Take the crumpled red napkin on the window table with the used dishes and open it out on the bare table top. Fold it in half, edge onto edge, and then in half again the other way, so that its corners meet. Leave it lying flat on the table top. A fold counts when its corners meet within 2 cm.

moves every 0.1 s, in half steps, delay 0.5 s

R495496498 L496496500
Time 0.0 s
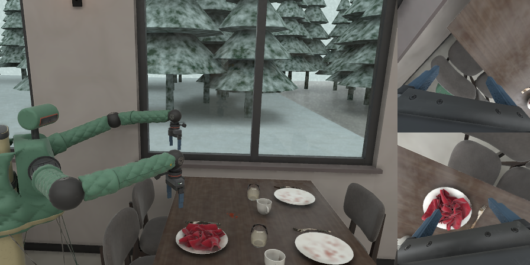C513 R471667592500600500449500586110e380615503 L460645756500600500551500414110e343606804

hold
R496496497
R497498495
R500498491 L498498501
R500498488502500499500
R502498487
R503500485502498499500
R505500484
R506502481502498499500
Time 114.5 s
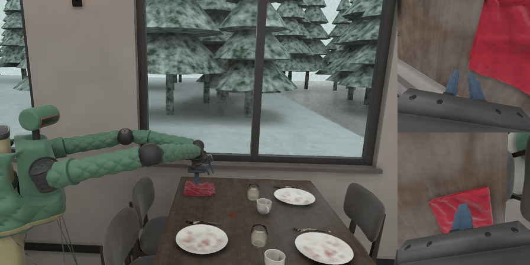C513 R498696713500600500400500504000e438611605 L523691754543590498410543503023e372626762

R497512499e505522522
R496504500e504518520
R494498501e504520516
R489496501e504518516
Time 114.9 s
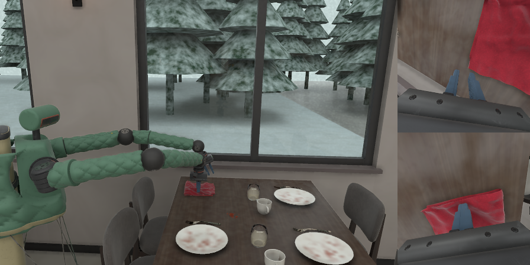C513 R501709714500600500400500504000e440617607 L523692754543590498410543503023e372626762

R487496501
R486496499
R487496498
hold
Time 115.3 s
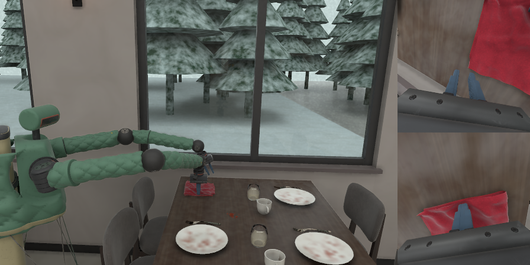C513 R500711714500600500400500504000e440617607 L523692754543590498410543503023e372626762

hold
hold
hold
hold
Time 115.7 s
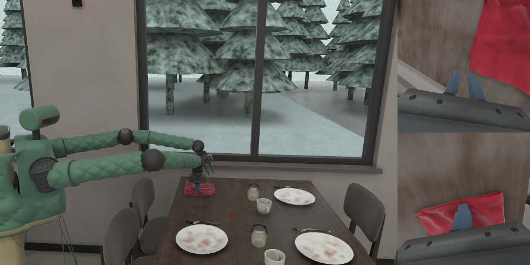C513 R498711713500600500400500504000e440617606 L523692754543590498410543503023e372626762

R498496501
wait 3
R497498499
R497500499
R493500499
R488498500
R487496501
R487496501
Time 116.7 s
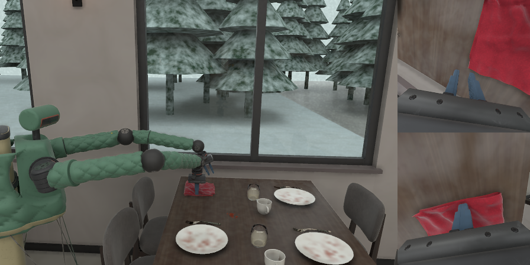C513 R498711713500600500400500504000e440617606 L523692754543590498410543503023e372626762

R489496501
hold
hold
L493496499
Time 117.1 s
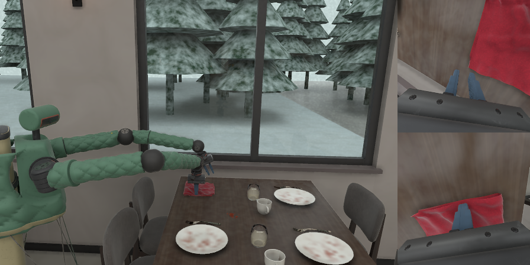C513 R497711713500600500400500504000e440617606 L523692754543590498410543503023e372626762

hold
hold
R497476499 L490488499500500500500
R497456499500500500540e500494512 L486480499499500503540
R494440497500500500540e498486508 L480470497500500504540
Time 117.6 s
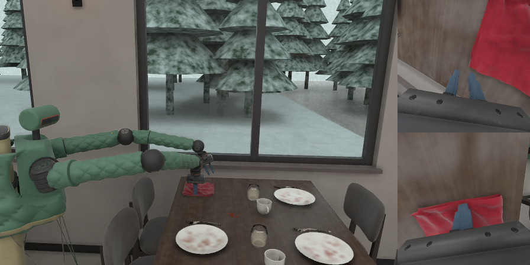C513 R496711714500600500400500504000e440617605 L523692754543590498410543503023e372626762

R491432491500500500540e496484502 L475464496501500506540
R481424478500500500540e493480483 L462452493501500513540
R472416465500500500540e490476465 L450444489501500518530
R467412452500500500528e488474457 L439434485502500520500
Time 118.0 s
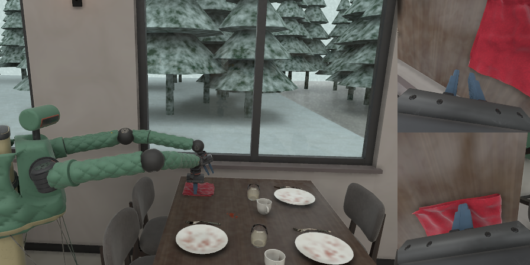C513 R496707713500600500400500504000e439615605 L522690754542590498410543503023e371625763

R464412451e486472458 L437434485500500521500
R462414452 L436434487500500521500
R464416451 L438436486500500521500
R465418453e484482459 L440438487500500521500
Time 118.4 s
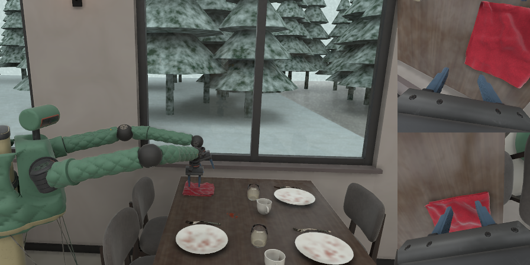C513 R492692709500600500400500504073e436607597 L515681752534594499406534503080e369617765

R466418455e481478462 L441440489500500521500
R472436465 L452452492500500516500
R480454477 L468466495500500512500e513506474
R490478490 L483482498e518512474
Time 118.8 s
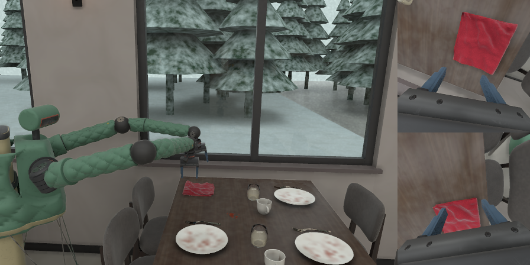C513 R484674698500600500400500504080e432600584 L502668749520598499402520504080e364605768

hold
hold
hold
R496494500 L496496500500500500500
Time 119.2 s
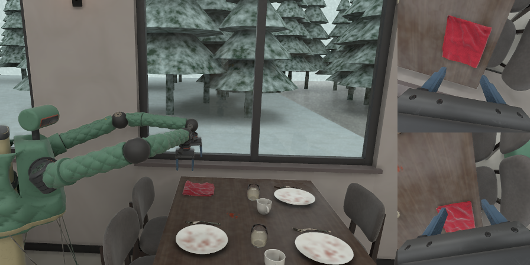C513 R479660690500600500400500504080e427595574 L493658747508600499400508504080e362598769

hold
hold
hold
hold
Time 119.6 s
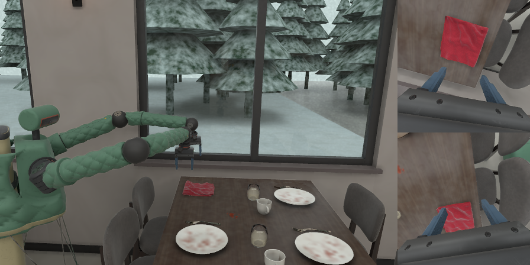C513 R479660690499600500400499504080e427595574 L492657747507600499400507504080e362597768

L496496500
hold
hold
R497496499
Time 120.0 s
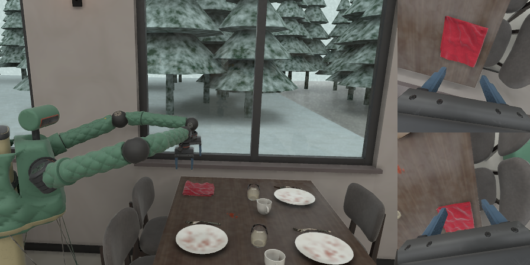C513 R479660690500600500400500504080e427595574 L492657747507600499400507504080e362598768

hold
hold
hold
hold
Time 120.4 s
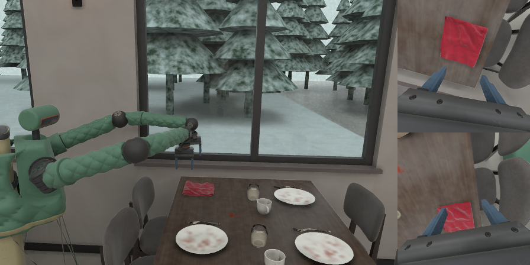C513 R479660690500600500400500504080e427595574 L492657747507600499400507504080e362597768

hold
hold
hold
hold
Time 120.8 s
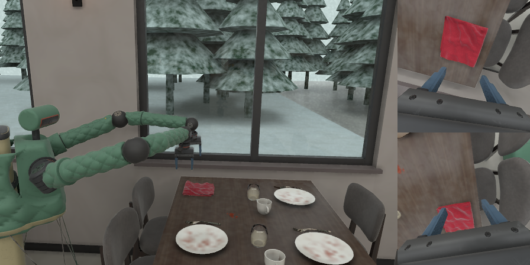C513 R479660690500600500400500504080e427595574 L492657747507600499400507504080e362597768

done
